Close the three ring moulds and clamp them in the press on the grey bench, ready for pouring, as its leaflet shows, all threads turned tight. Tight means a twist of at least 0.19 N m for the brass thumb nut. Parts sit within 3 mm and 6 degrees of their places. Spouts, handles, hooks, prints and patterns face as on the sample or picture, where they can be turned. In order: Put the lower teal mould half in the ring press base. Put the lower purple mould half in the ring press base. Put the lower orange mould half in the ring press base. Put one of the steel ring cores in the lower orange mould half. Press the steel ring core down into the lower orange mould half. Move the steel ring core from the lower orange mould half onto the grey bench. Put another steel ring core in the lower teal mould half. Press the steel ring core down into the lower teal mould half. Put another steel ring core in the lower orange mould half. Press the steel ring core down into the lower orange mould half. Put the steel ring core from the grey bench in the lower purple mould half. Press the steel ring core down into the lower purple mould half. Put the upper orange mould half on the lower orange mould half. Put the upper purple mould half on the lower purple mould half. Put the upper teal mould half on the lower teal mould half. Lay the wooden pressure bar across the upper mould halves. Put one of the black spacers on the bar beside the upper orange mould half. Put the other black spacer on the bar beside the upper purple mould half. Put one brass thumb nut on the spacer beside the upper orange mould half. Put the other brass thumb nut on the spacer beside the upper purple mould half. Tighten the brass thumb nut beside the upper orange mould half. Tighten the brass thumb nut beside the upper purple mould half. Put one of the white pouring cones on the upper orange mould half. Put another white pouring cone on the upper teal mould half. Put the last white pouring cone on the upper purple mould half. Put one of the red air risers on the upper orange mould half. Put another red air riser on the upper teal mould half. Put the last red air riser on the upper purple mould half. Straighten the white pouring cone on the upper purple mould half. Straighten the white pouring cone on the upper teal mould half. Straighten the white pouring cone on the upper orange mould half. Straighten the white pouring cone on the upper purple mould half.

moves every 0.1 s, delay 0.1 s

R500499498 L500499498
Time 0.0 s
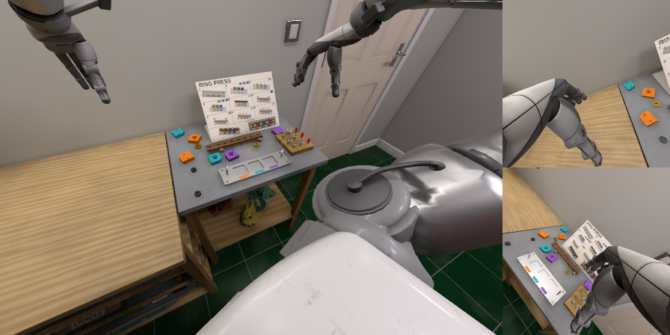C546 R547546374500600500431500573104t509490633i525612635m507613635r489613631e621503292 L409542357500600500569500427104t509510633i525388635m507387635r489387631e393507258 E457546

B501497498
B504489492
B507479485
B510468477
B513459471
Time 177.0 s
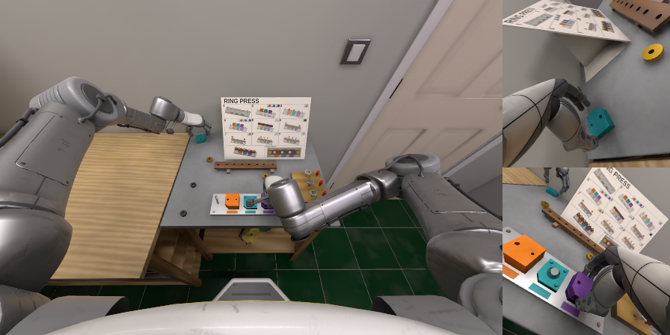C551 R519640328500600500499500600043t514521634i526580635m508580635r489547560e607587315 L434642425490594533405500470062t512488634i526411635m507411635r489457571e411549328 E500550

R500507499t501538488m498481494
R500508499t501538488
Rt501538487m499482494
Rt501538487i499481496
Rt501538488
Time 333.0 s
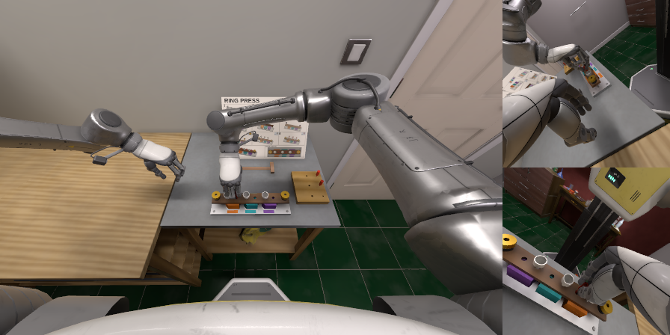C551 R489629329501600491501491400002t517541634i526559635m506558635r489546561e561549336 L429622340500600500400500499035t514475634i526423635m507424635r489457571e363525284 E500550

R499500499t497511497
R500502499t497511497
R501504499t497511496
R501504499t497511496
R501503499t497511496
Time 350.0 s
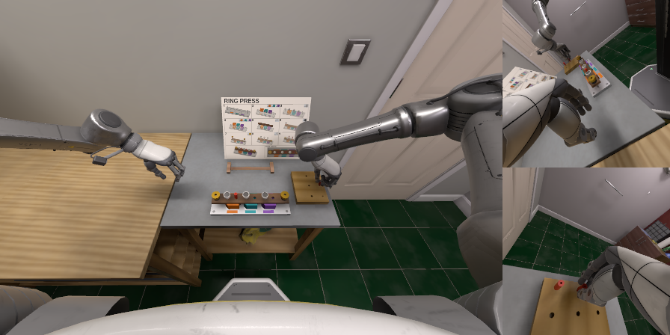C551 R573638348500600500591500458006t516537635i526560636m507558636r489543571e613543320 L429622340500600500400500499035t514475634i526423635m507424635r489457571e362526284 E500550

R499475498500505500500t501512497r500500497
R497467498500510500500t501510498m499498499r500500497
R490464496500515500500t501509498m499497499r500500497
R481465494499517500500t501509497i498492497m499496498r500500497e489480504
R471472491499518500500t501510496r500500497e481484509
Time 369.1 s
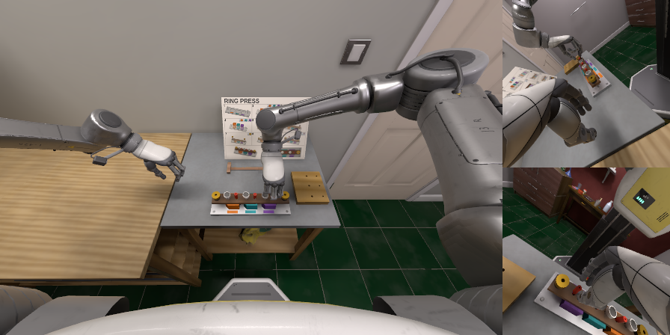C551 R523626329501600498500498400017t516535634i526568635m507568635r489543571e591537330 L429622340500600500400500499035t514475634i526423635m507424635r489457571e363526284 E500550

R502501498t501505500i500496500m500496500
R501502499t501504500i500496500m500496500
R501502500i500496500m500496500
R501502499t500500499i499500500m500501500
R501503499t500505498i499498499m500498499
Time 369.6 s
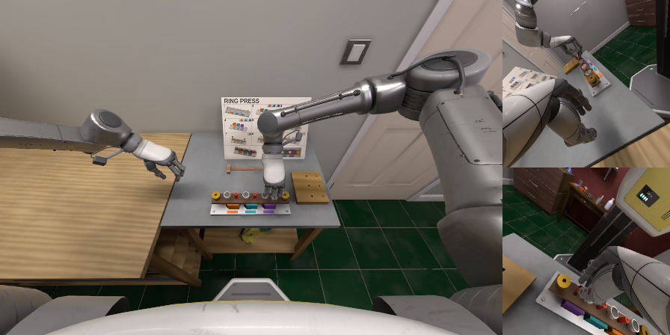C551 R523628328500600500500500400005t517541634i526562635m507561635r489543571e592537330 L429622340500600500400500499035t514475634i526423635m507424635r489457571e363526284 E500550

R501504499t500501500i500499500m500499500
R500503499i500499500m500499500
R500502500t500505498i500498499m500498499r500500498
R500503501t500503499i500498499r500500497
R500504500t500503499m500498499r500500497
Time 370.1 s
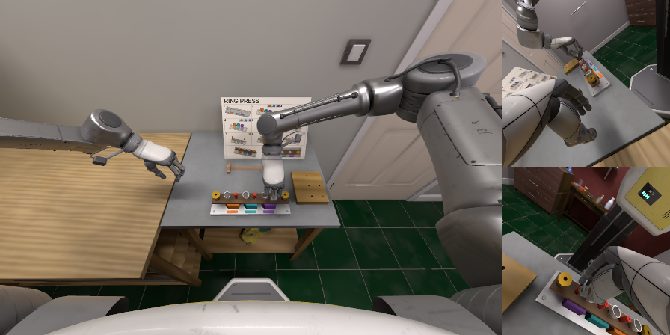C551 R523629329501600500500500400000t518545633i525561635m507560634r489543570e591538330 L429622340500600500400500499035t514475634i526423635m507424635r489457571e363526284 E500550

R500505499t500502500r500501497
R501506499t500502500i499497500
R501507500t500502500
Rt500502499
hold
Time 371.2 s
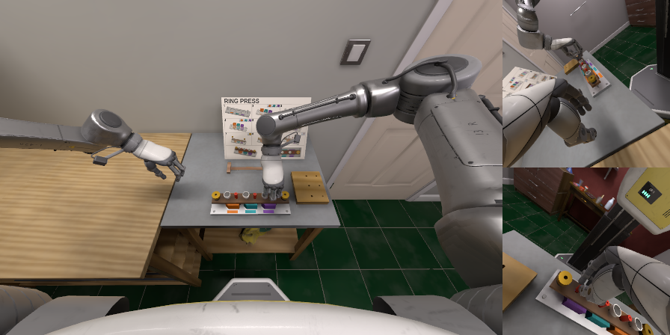C551 R523630329501600499500499400000t518545632i525561635m507559634r489544566e591539331 L429622340500600500400500499035t514475634i526423635m507424635r489457571e363526284 E500550

R502492498t500502500i500498499e501493499
R504487499501504501500t498493501i500506500m500507501r500500501e506491497
R507485501501508500500t496478502i502519501m500520502r500499503
R513487503500513500500t495469502i500526501m500528502r500499505
R518490505499517500500t496474500i500523500m500523500
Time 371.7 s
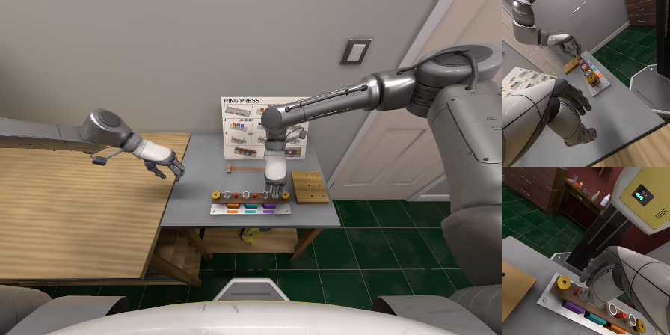C551 R525624329501600500492500400021t516534634i526571636m507571635r489544568e594535329 L429622340500600500400500499035t514475634i526423635m507424635r489457571e363526284 E500550

R522493506500518500500m500513500
R523494506500518500500e527495486
R523495506500518500500t500498500i500501500m500501500e526494485
R522496506500518500500e524495485
R522496506500518500500e524496484
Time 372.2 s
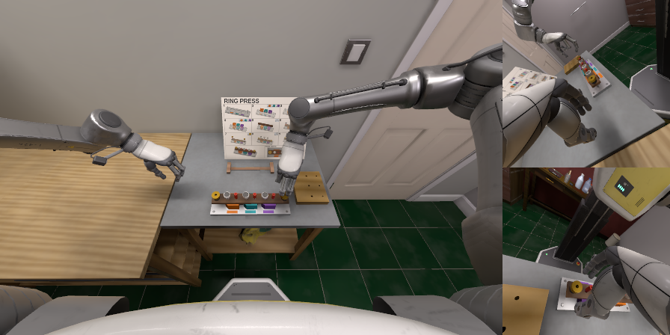C551 R536621333501600500459500409059t513513634i526589635m507589635r489543571e608531322 L429622340500600500400500499035t514475634i526423635m507424635r489457571e362526284 E500550

R523496507500519500500e524497483
R523496507500519500500e522496483
R523496506500518500500e521495482
R522496506501518500500e520497482
R521497506501518500500e519497482
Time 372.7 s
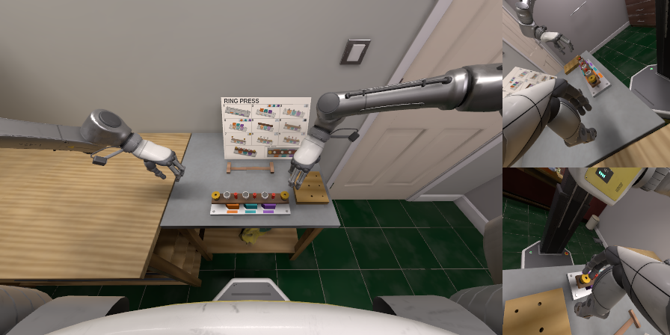C551 R548619337500600500430500429059t512513634i526589635m507589635r489543571e621528312 L429622340500600500400500499035t514475634i526423635m507424635r489457571e362526284 E500550

R519497505500518501500e517497483
R515497504500517501500e513497486
R509499502500510500500
hold
R500499499
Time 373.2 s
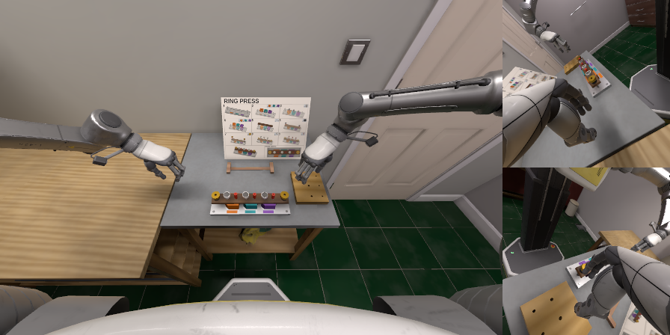C551 R555618340500600500414500450059t512513634i526589635m507589635r489543571e630526303 L429622340500600500400500499035t514475634i526423635m507424635r489457571e362526284 E500550

hold
hold
hold
R496496498500496500500t501504500i500497500m500497500
R489493496500492500500t501505500i500495500m500495500
R478496493500489500500t501505500i500495500
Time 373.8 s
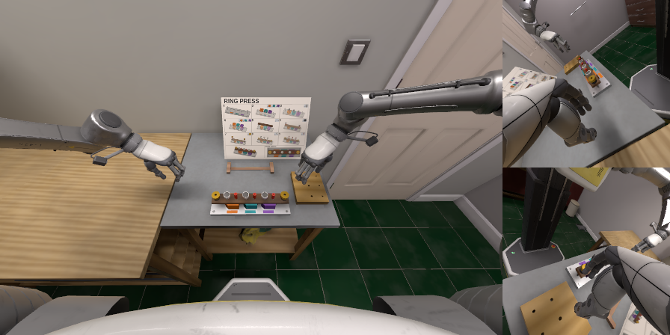C551 R554618340500600500415500447058t513514634i526588635m507588635r489543571e629526304 L429622340500600500400500499035t514475634i526423635m507424635r489457571e362526284 E500550

R469501490500487500500t501504500i500495500m500495500
R460505488500487500500t501504500i500495500m500495500e470504528
R454508487501488500500i500495500m500495500e464504530
R451510486501488500500t500503500i500495500m500495500e461507530
R453511485500488500500t500503500i500495500m500495500e461512528
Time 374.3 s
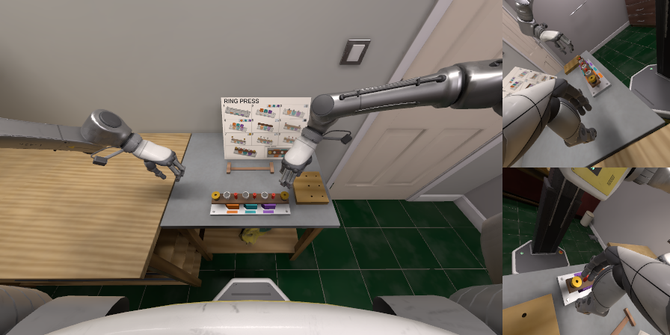C551 R536619335500600500429500430043t514521634i526580635m507580635r489543571e617527315 L429622340500600500400500499035t514475634i526423635m507424635r489457571e362526284 E500550

R459511487500487501500t500503500i500495500m500495500e461512525
R467512490500488501500t501503500i500495500m500495500e466514520
R479512493500490501500t501503500i500495500m500495500
R489512495501491501500t501504500i500495500m500495500
R496510497i500495500m500495500
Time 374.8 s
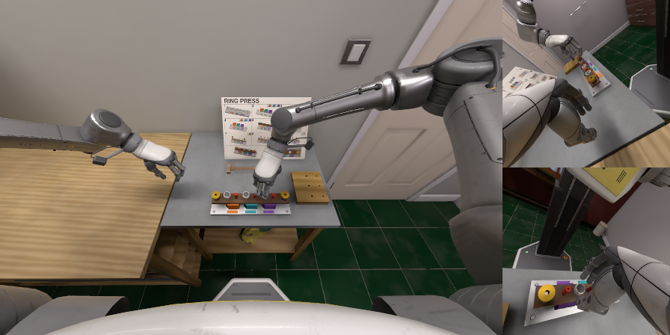C551 R516625329501600500446500416032t514525634i526572635m507573635r489543571e598533327 L429622340500600500400500499035t514475634i526423635m507424635r489457571e363526284 E500550

R500507499500498500500t501503500i500495500m500495500
R501505499500500500500t501503500i500495500m500495500
R501505499t501504500i500495500m500495500
R502505499i500495500m500495500
R502506500t501504501i500495500m500501500
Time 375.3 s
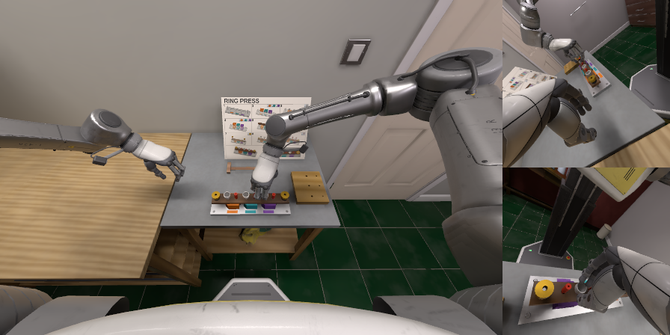C551 R515630329500600500450500413019t515529634i526565636m507565635r489543571e596536329 L429622340500600500400500499035t514475634i526423635m507424635r489457571e363526284 E500550

Rt501504501i500501500
Rt500502499i500498499m500499500
Rt500507498i499496499m500495499r500500498
R501503500t500506498i499494499r500500497
Rt500506499i499495499r500500497
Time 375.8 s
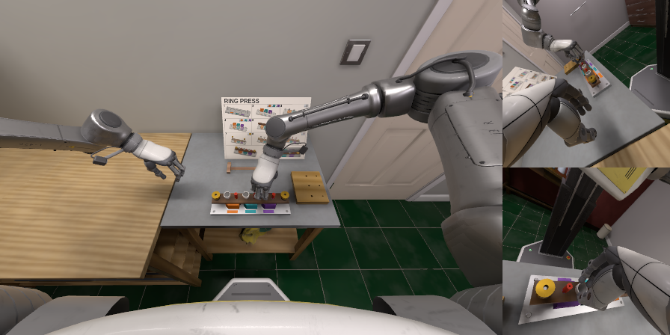C551 R515631329500600500450500413015t515532634i526563635m507563635r489543571e596537329 L429622340500600500400500499035t514475634i526423635m507424635r489457571e363526284 E500550

R502500499t500506498m500498499r500500497
R502497499
R501494500
R501491499t500504499m500497499r500501499e498494500
R499488499t500502500m500497499r500501499
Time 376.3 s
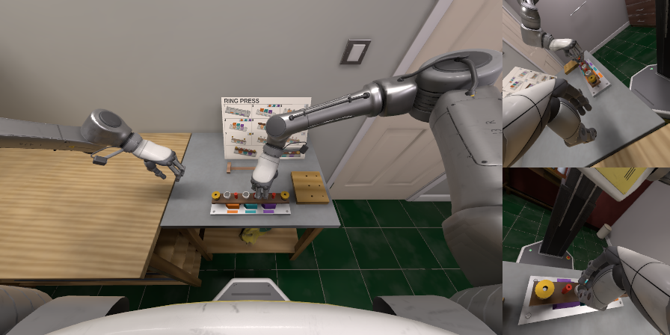C551 R515629329500600500450500413008t516537632i526560635m507562635r489543567e596537328 L429622340500600500400500499035t514475634i526423635m507424635r489457571e363526284 E500550

R496486498t500503500i500498499m500497499r500501499
R487488499t500504499i499498499m500497499r500501498
R476492500t499496502i500502501m500501501r500499505
R469497500t500498502e471502510
R468502499t500499502m500502502e469504510
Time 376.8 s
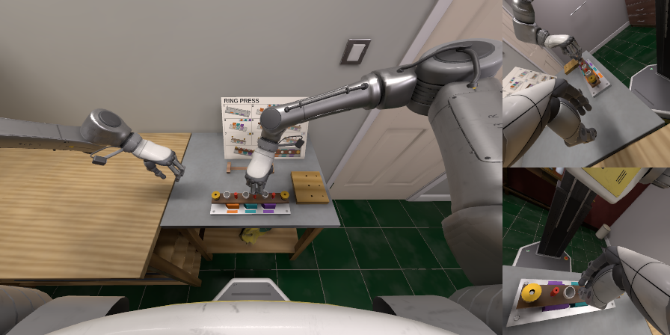C551 R509624329500600500450501413001t517540632i525557634m507558633r489544566e592534330 L429622340500600500400500499035t514475634i526423635m507424635r489457571e362525284 E500550

R477504498t500503501r500500502
R491503499t500503500i500499500m500499500
Rt501509497i500496499m500496498r500500498
Rt500501500i500501500m500499500r500500501
Rt500500501i500501501m500501501r500500501
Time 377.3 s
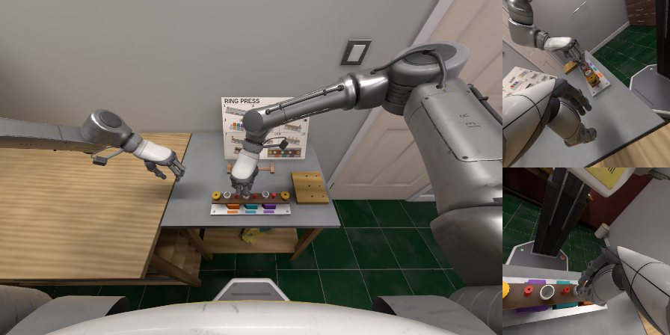C551 R499626329501600500450500413001t517541634i525558635m507559635r489543571e583535332 L429622340500600500400500499035t514475634i526423635m507424635r489457571e363526284 E500550

Ri500502501r500500501
R500500499
R498504498
R497507498
R498507499500499501500
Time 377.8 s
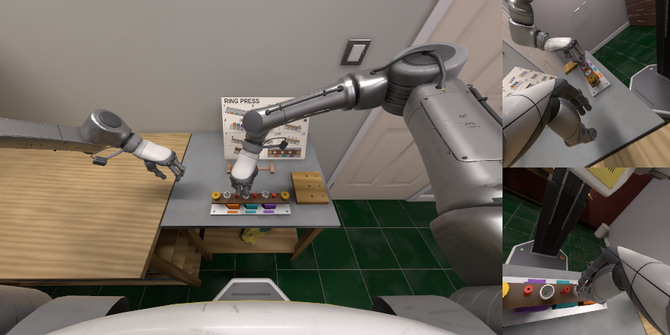C551 R499626329500600500450500413002t517541635i525559636m507559636r489543571e582536333 L429622340500600500400500499035t514475634i526423635m507424635r489457571e363526284 E500550

R500506499
R501505498500500500500
R501505498
R502507499m500501500
R502508500i501501500
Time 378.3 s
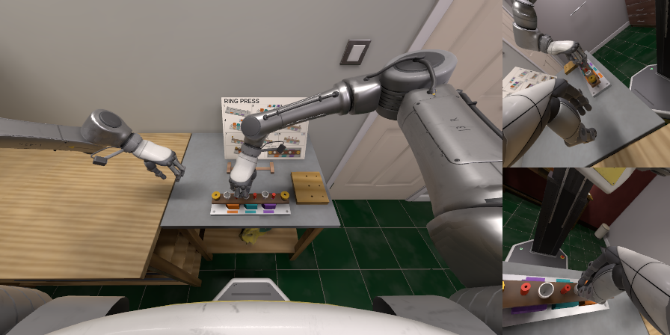C551 R498629329500600500451500413002t517541635i525559635m507559635r489543571e581538333 L429622340500600500400500499035t514475634i526423635m507424635r489457571e363526284 E500550

R502508501
Rt500500499i501502500
Rm500502501
R502506500
R502505500i500503501
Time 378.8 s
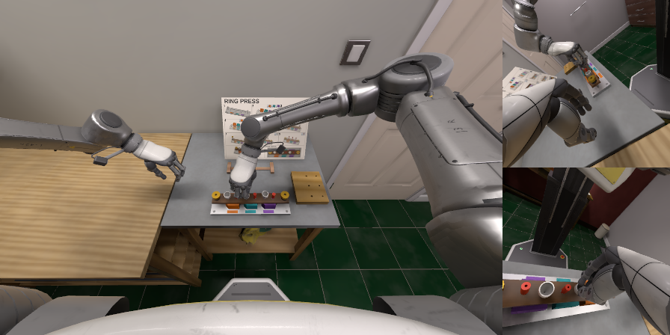C551 R498630329500600500451500413002t517541634i526558634m507559634r489543571e581540334 L429622340500600500400500499035t514475634i526423635m507424635r489457571e363526285 E500550

R502502500t500505499i500501500m500499500
R502498499t501511497i499498500m500497499r500500497
R501495499t501516494i499494498m499494497e498495500
R500491499t501513495r500500497
R498487498t500508497i499496499m500497499r500500497
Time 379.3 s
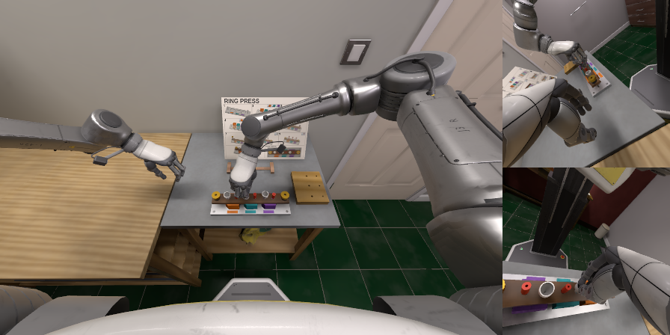C551 R498629329500600500451500413000t518547633i525558635m507556634r489543569e581538333 L429622340500600500400500499035t514475634i526423635m507424635r489457571e363526284 E500550

R494486498t499493503i500502501m501505503r500500503
R483489498
R472493499t499494502e473501505
R467498499m500501500e469504505
R470503498e472508504
